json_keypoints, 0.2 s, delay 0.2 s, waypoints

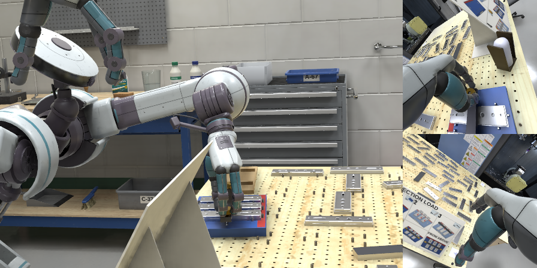R 562 -809 444, 0 0 -100, 100 0 0, 119, tips 21 -14 152, 30 130 154, 6 130 155. L 658 -237 70, 1 0 -100, -47 88 0, 17, tips 31 -41 152, 34 -78 154, 7 -78 154. Camera 944 -1650 521, -22 96 -19, 97 22 -6
{"right": {"points": [561.9, -809.4, 563.5, 492.3, -809.4, 443.5, 631.3, -809.4, 443.5], "thumb": [21.3, -13.6, 151.9], "index": [29.9, 129.6, 153.6], "middle": [5.8, 130.3, 154.5]}, "left": {"points": [657.4, -236.9, 190.4, 649.5, -220.5, 70.4, 666.9, -252.8, 70.4], "thumb": [31.2, -41.0, 151.8], "index": [33.9, -77.9, 153.6], "middle": [6.7, -78.1, 154.1]}}

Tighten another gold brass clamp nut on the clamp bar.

{"right": {"points": [560.9, -809.7, 563.7, 491.5, -809.1, 443.7, 630.5, -810.4, 443.7], "thumb": [21.2, -13.5, 151.9], "index": [30.0, 129.5, 153.6], "middle": [5.7, 130.2, 154.5]}, "left": {"points": [655.4, -237.7, 191.5, 646.6, -219.6, 71.5, 665.8, -255.1, 71.5], "thumb": [30.6, -38.4, 152.0], "index": [34.0, -80.5, 153.5], "middle": [6.9, -80.6, 153.5]}}
